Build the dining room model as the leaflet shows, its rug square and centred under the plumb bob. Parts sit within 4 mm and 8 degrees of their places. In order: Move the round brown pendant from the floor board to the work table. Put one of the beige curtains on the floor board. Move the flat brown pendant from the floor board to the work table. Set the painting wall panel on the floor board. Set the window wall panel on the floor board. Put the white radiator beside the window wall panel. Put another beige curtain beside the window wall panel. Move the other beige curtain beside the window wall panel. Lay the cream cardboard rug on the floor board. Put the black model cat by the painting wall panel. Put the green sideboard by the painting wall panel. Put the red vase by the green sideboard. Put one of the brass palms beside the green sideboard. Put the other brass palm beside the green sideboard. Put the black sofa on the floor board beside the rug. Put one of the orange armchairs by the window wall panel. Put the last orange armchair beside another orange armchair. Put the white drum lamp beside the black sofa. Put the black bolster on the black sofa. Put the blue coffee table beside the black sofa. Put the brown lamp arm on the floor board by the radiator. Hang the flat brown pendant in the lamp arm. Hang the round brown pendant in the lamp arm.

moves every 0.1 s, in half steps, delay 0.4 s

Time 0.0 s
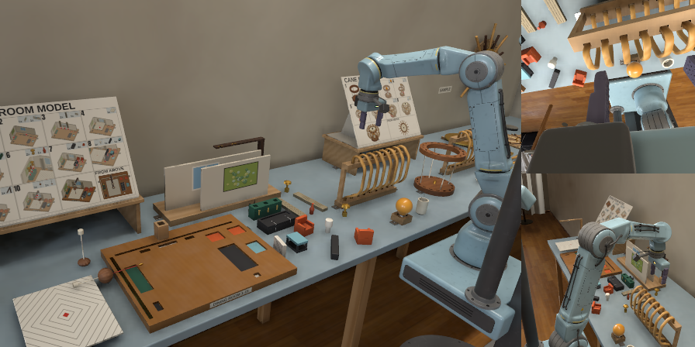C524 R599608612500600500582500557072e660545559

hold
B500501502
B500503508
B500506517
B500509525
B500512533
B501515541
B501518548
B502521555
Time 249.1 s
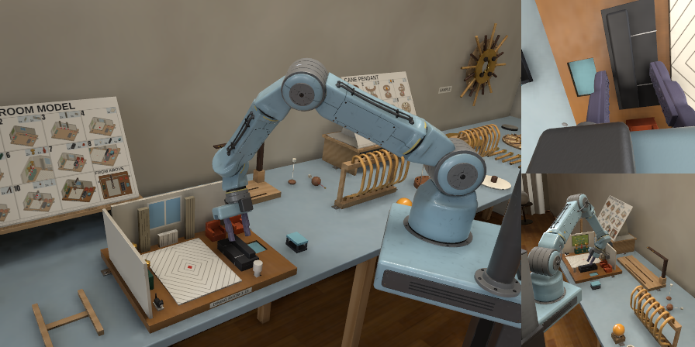C524 R506658511527588462419500442049e532550502

R583500544522502512500
R600502552528502518500
R604502558530502521500
R601500557530502521500
R588502549524502517500
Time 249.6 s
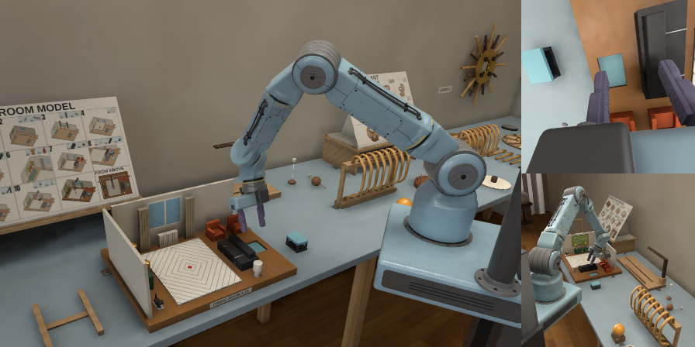C524 R518654518520594472418500443049e539538500

R570508538518502511500
R545522527514502508500
R521534514511500505500
R511544507505500504500
R505550504503500503500
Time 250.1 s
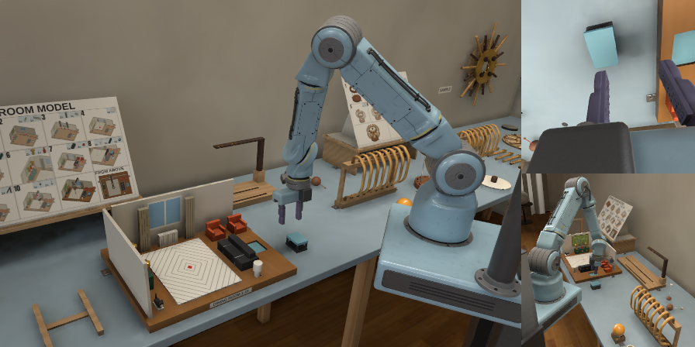C524 R545656532503600495416500446049e549526512

R499542502
R496522499
hold
hold
hold
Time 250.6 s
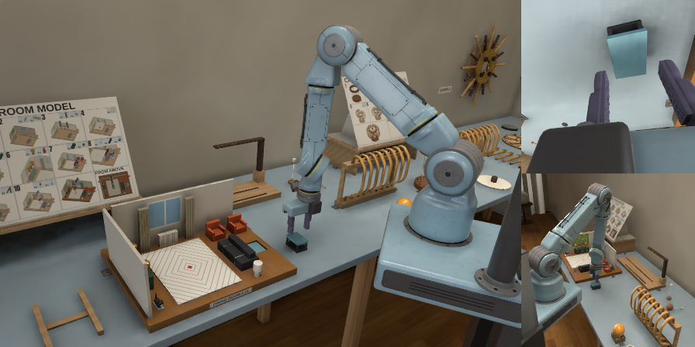C524 R547667533500600500416500446049e556535541

R500518500
R501532502
R501532504
R499522502
R497512497
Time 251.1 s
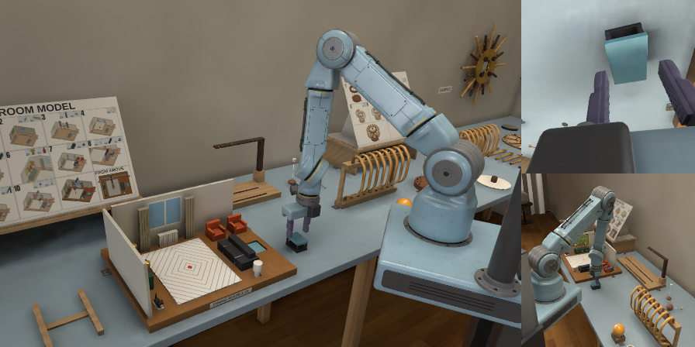C524 R547670533500600500416500446049e556538544

hold
R497500497
R498500499500500500460
R500500500500500500460
R502500501500500500460
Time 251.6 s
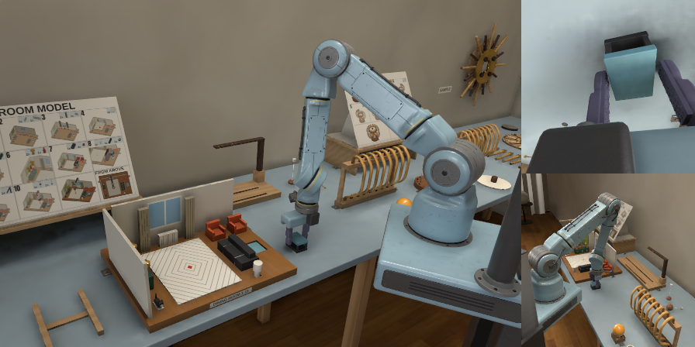C524 R546674533500600500416500446049e555544549

R500500500500500500460
hold
hold
hold
hold
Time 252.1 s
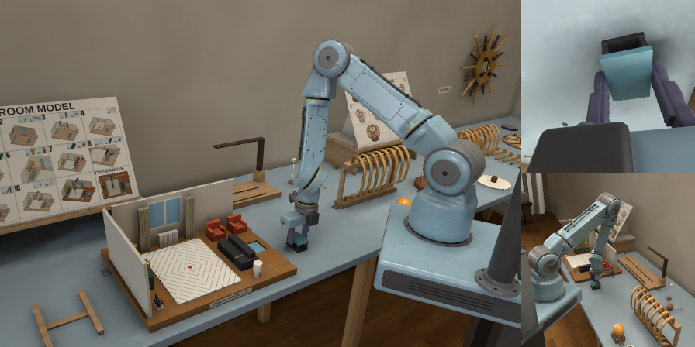C524 R546674533500600500416500446039e555544548

R500474500
R500452500e499444444
R495452496501500498500e485442417
R489464495e468456396
R483468495501498498500e460468379
R475474491501498496500e458484374
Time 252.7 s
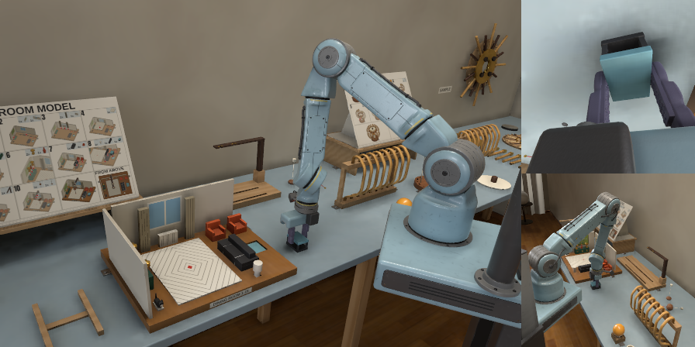C524 R546670533500600500416500446038e555538543

R458484488501498496500e457500378
R451492482500498494500e461512398
R445496481500498494500e467520408
R422498473500498494500
R406502466500496492500
